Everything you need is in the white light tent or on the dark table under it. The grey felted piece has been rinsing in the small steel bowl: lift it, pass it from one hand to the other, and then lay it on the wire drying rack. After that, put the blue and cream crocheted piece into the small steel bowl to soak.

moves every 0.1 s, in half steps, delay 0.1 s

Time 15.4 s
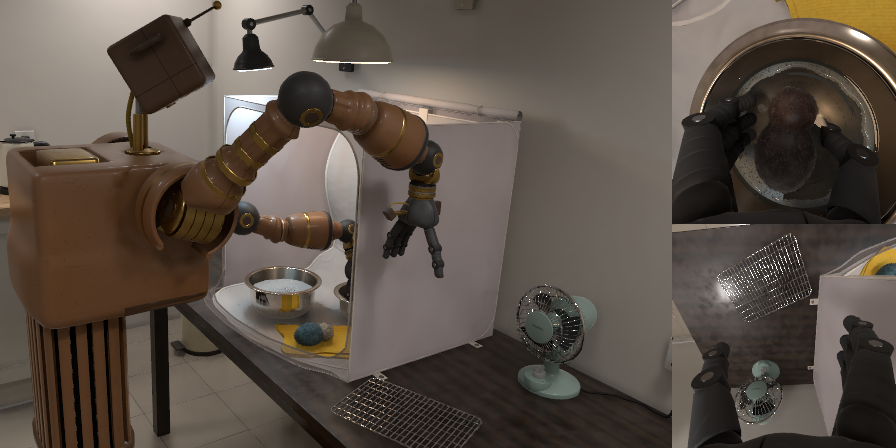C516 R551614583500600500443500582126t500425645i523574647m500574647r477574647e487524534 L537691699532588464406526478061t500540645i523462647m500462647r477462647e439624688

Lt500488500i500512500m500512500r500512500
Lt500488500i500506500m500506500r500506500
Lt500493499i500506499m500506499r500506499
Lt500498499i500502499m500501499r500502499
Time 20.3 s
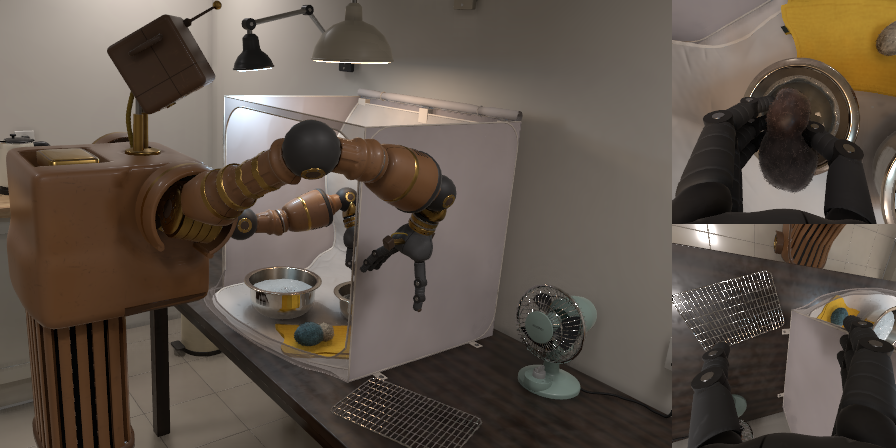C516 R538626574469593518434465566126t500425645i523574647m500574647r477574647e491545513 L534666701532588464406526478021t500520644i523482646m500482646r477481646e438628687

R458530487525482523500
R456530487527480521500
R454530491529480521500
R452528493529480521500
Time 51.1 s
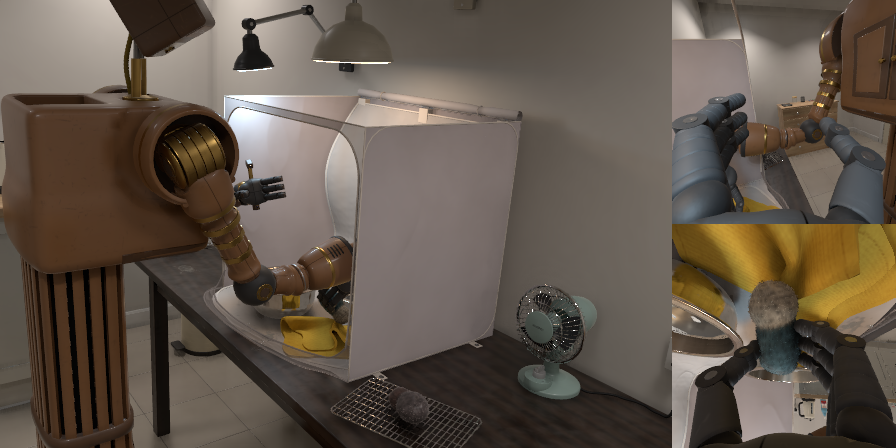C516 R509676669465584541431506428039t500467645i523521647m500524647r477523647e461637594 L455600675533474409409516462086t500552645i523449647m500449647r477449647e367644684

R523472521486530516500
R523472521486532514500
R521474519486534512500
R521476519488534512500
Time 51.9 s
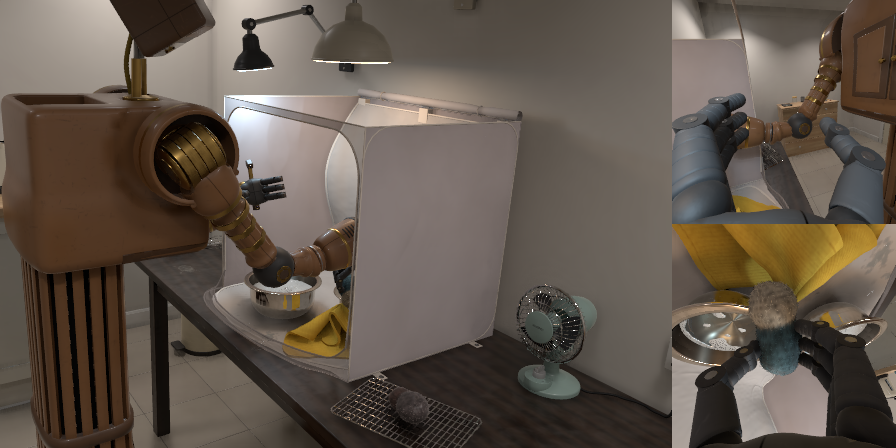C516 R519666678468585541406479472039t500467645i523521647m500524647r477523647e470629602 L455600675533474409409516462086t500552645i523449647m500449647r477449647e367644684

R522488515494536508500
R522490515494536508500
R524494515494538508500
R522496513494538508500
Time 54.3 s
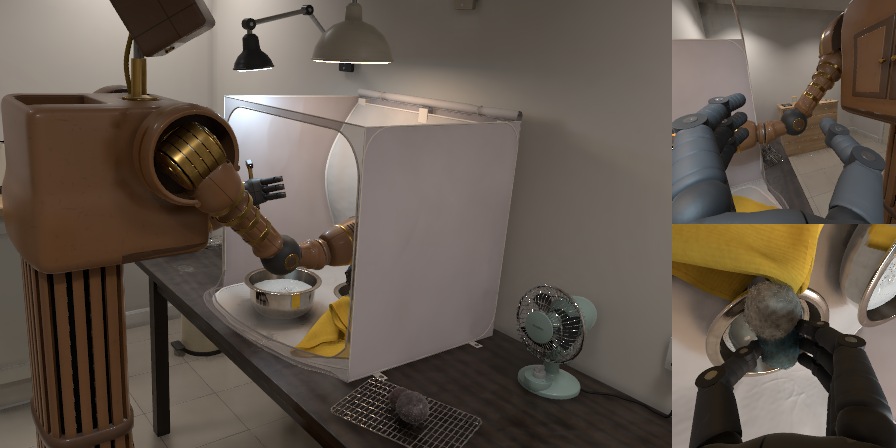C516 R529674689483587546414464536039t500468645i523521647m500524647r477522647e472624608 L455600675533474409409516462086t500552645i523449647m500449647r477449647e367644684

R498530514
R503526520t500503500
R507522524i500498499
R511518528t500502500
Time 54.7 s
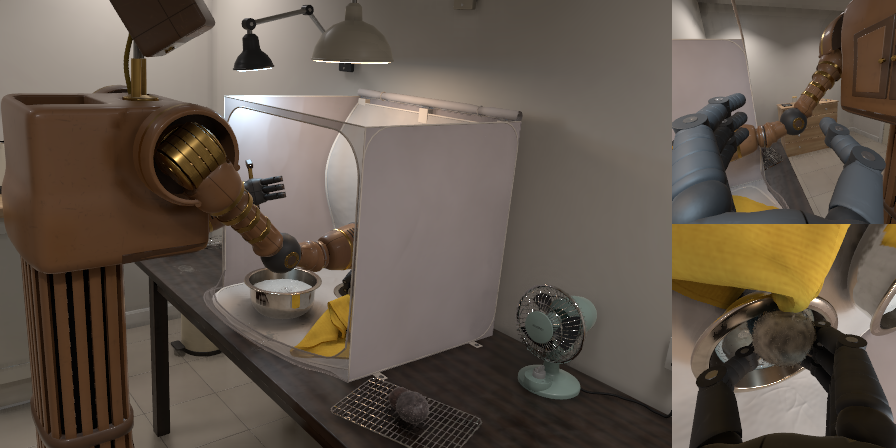C516 R528680692483587546414464536035t500469645i523522647m500522646r477521646e474622610 L455600675533474409409516462086t500552645i523449647m500449647r477449647e367644684

R511518528
R509518526
R507516524
R506508514t500501500
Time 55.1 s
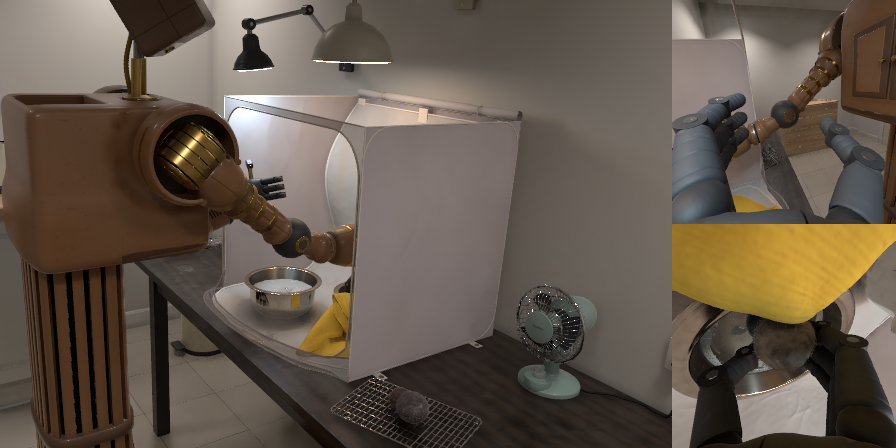C516 R531684698483587546414464536034t500469645i523523647m500521646r477521646e480613615 L455600675533474409409516462086t500552645i523449647m500449647r477449647e367644684

hold
hold
hold
hold
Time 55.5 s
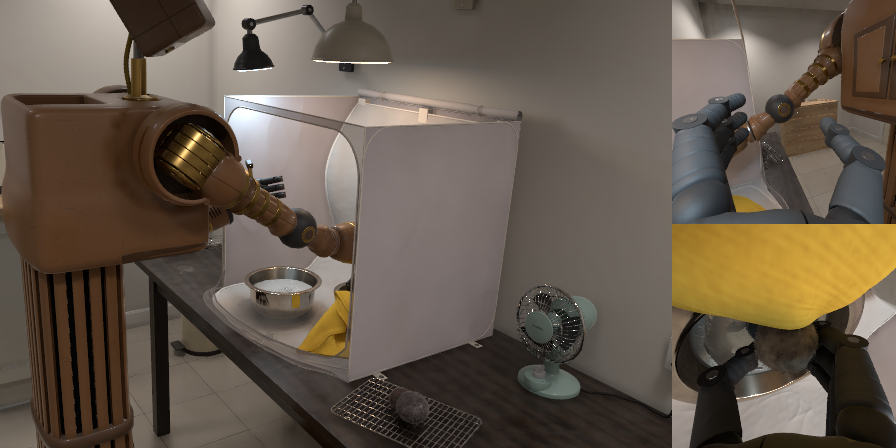C516 R531685700483587546414464536035t500469645i523523647m500521646r477521646e482609616 L455600675533474409409516462086t500552645i523449647m500449647r477449647e367644684

hold
hold
Ri500498500m500501501r500500501
Rt500498500i500503500m500506501r500506501
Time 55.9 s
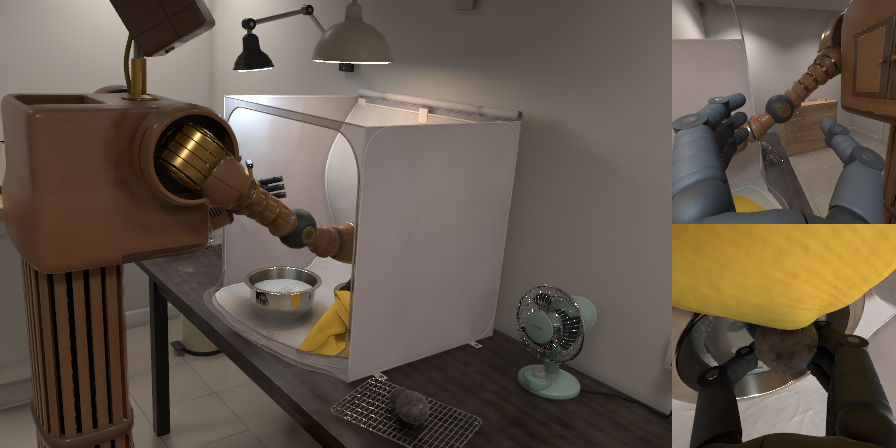C516 R532685700483587546414464536035t500469645i523523647m500521646r477521646e482609616 L455600675533474409409516462086t500552645i523449647m500449647r477449647e368644684

Rt500491500i500513501m500515501r500515501
Rt500486500i500519500m500521500r500521500
R500500500t500487499i500518499r500517499
R502500500t500492500i500511499
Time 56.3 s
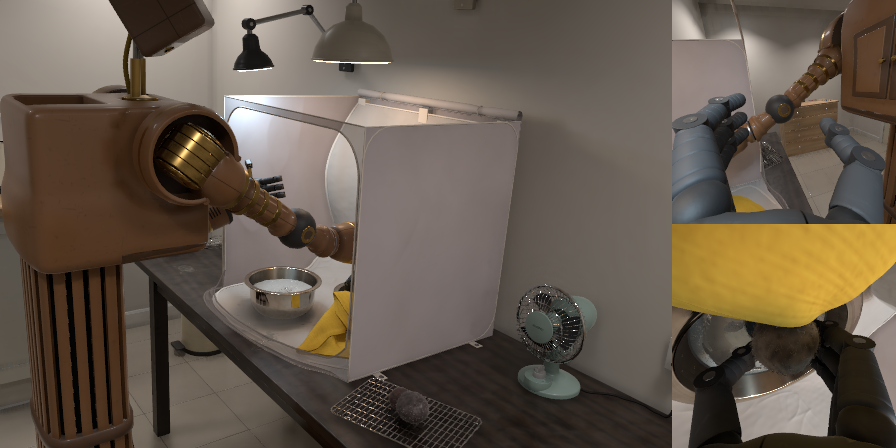C516 R531685700483587546414464536060t500460645i523537647m500537647r477537647e482609617 L454600675533474409409516462086t500552645i523449647m500449647r477449647e367644684

hold
Ri500501500r500502500
hold
hold
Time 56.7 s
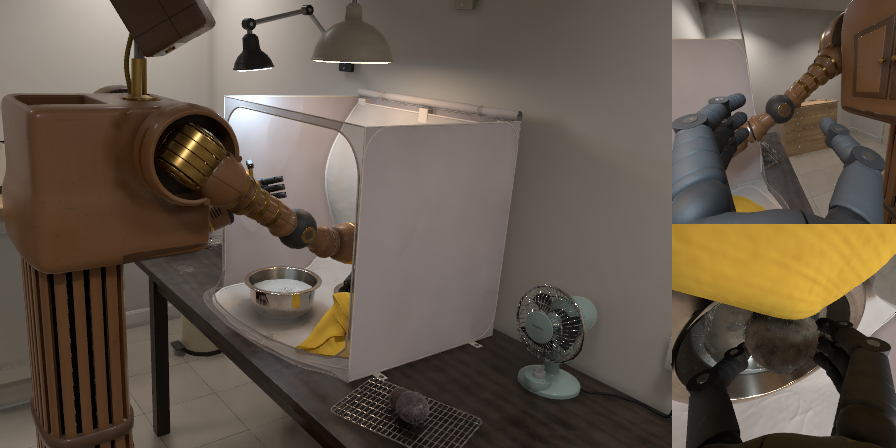C516 R532685700483587546414464536071t500455645i523544647m500543647r477543646e482609617 L455600675533474409409516462086t500552645i523449647m500449647r477449647e368644684

hold
hold
hold
hold
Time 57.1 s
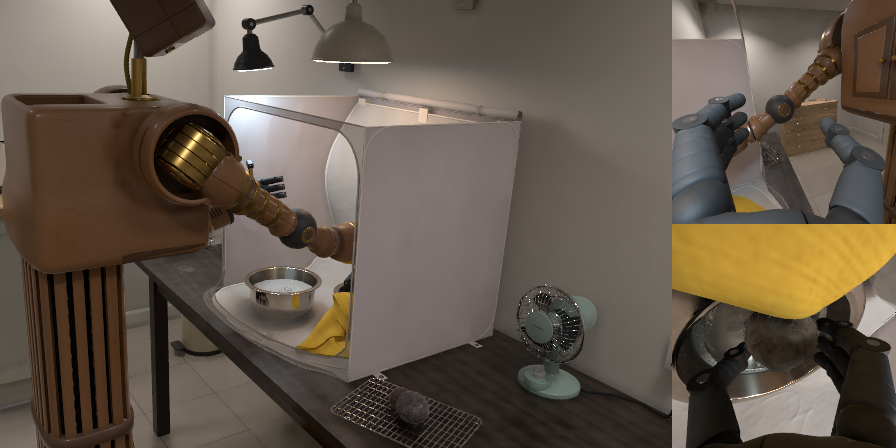C516 R532685700484587546414464537071t500454645i523544647m500543647r477544647e482609616 L455600675533474409409516462086t500552645i523449647m500449647r477449647e368644684

R498496500
R498486498
R500474494
R504460488
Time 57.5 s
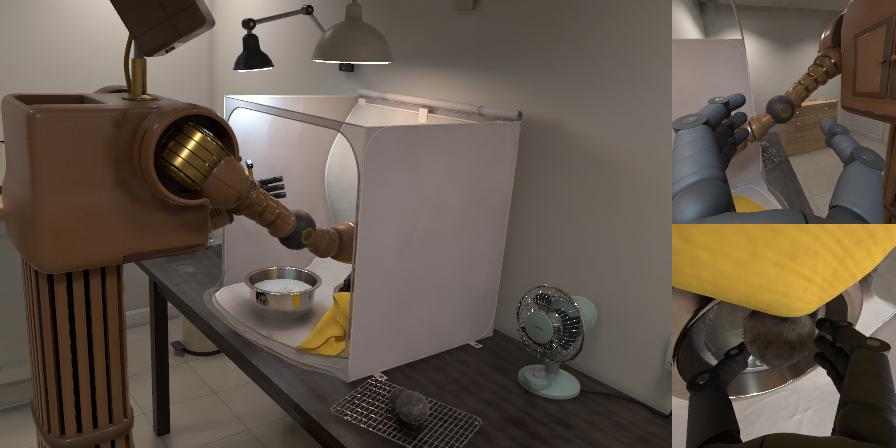C516 R532684700483587546414464536071t500454645i523544647m500543647r477544647e481610616 L455600675533474409409516462086t500552645i523449647m500449647r477449647e367644684

R504450484
R504444484
R506442484498500502500
R506440484
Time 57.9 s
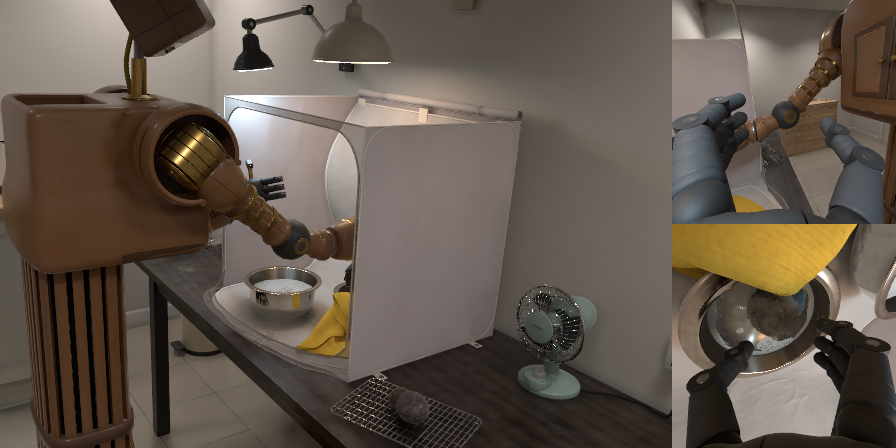C516 R533674697484587546414465536071t500454645i523544647m500543647r477544647e478615613 L455600675533474409409516462086t500552645i523449647m500449647r477449647e367644684

R506440484500500500500
R505440482
R505440482 L498498498
R504446486
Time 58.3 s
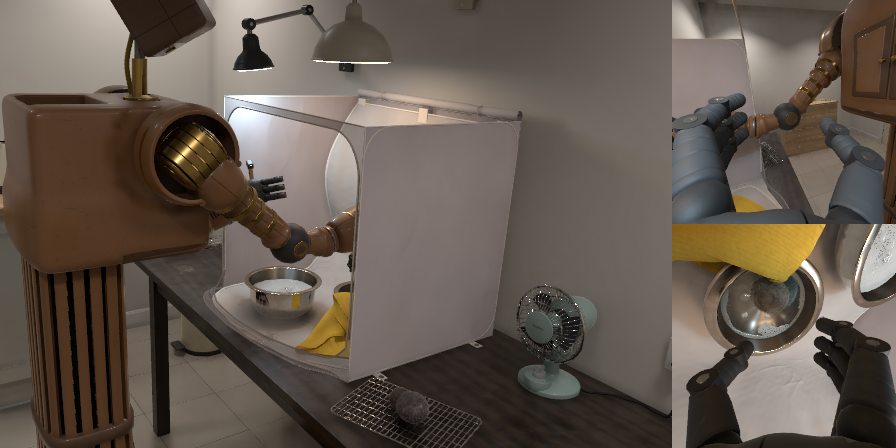C516 R534661693484587546414465537071t500454645i523544647m500543647r477544647e478617612 L455600675533474409409516463086t500552645i523449647m500449647r477449647e368644684

R504456490
R502476496
R500492500
hold
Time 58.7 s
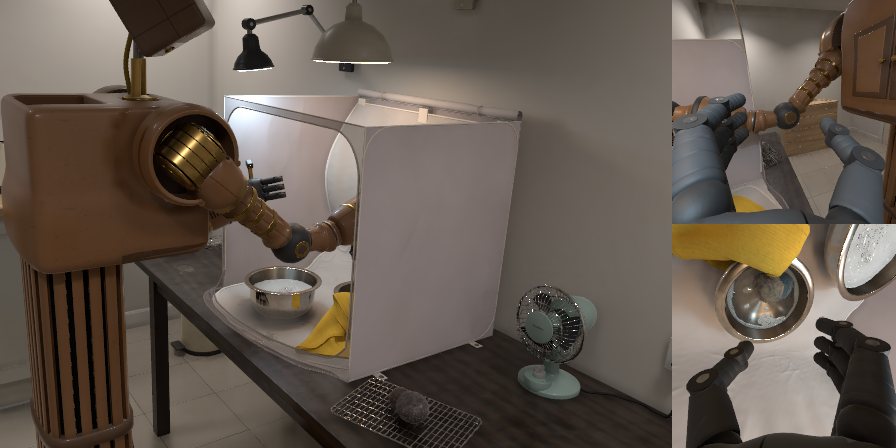C516 R535652691483587546414464537071t500454645i523544647m500543647r477544647e479616611 L455600675533474409409516462086t500552645i523449647m500449647r477449647e367644684

hold
hold
hold
hold
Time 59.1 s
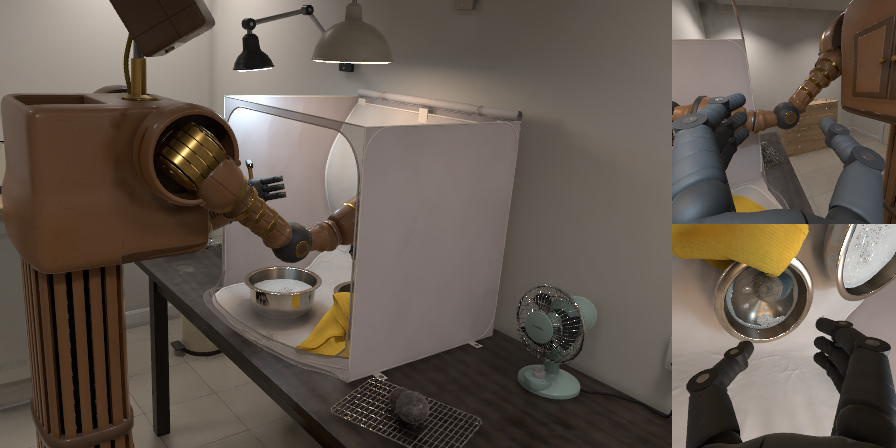C516 R535651691483587546414464536071t500454645i523544647m500543647r477544647e479616611 L455600675533474409409516462086t500552645i523449647m500449647r477449647e367644684

hold
hold
hold
hold
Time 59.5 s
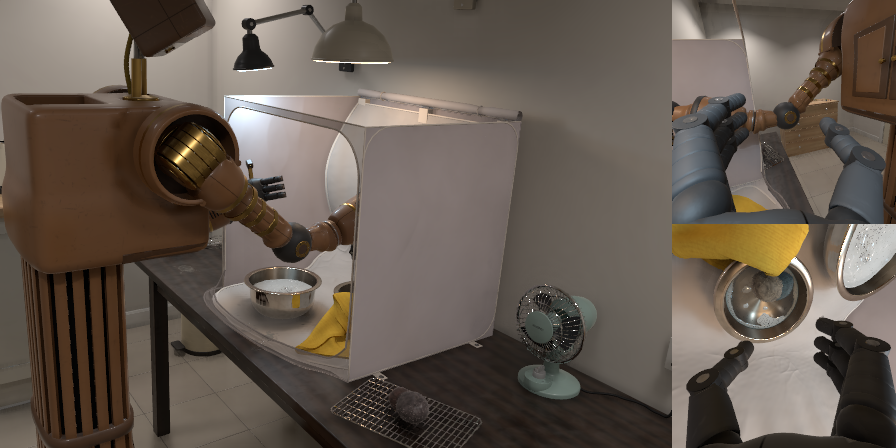C516 R535652691483587546414464536071t500454645i523544647m500543647r477544647e479616611 L455600675533474409409516462086t500552645i523449647m500449647r477449647e367644684

hold
hold
hold
hold
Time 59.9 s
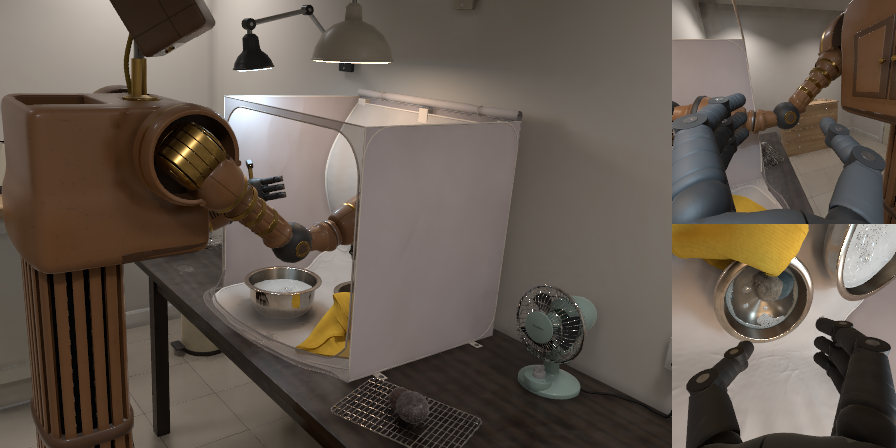C516 R535652691483587546414464536071t500454645i523544647m500543647r477544647e479616611 L455600675533474409409516462086t500552645i523449647m500449647r477449647e367644684

hold
hold
hold
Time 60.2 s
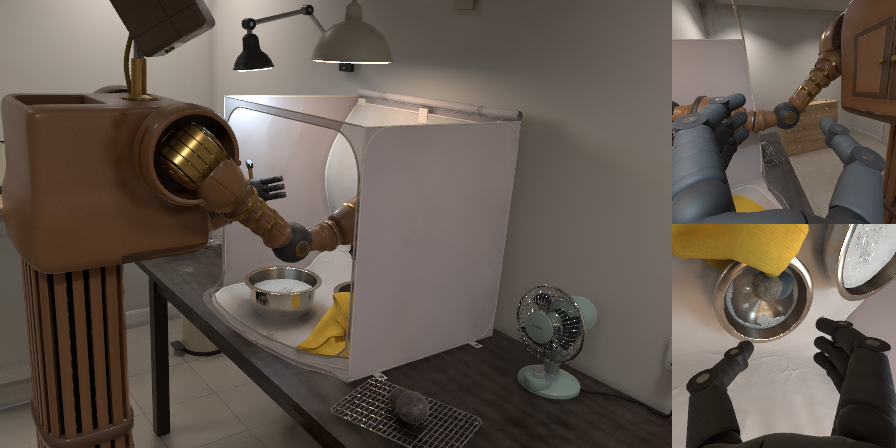C516 R535652691483587546414464536071t500454645i523544647m500543647r477544647e479616611 L455600675533474409409516462086t500552645i523449647m500449647r477449647e367644684

hold
hold
hold
hold
hold
hold
hold
R498498498
hold
hold
R504500498
done
